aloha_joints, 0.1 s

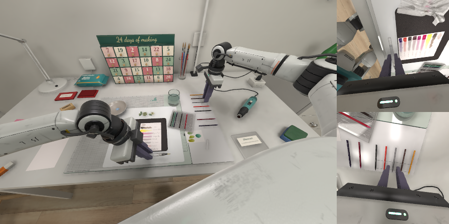R joints 84 59 -88 77 -92 85 -53, 517 -421 40, 0 0 -100, 95 -33 0, 23. L joints 82 26 -92 116 -93 69 -20, 325 -21 41, -11 -32 -94, 95 -32 0, 12. Torso joints 267. Base. Head -22 49. Camera 142 -30 483, 61 -25 -75, -38 -92 0
[1.425, 0.462, -1.611, 2.028, -1.619, 1.206, -0.351, 0.09, 1.461, 1.029, -1.541, 1.345, -1.609, 1.492, -0.921, 0.18, 0.267, 0.000, 0.000, 0.000, -0.391, 0.851]

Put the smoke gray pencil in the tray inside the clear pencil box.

[1.401, 0.461, -1.630, 2.020, -1.648, 1.189, -0.358, 0.07, 1.430, 1.021, -1.547, 1.332, -1.617, 1.456, -0.926, 0.18, 0.267, 0.000, 0.000, 0.000, -0.391, 0.851]
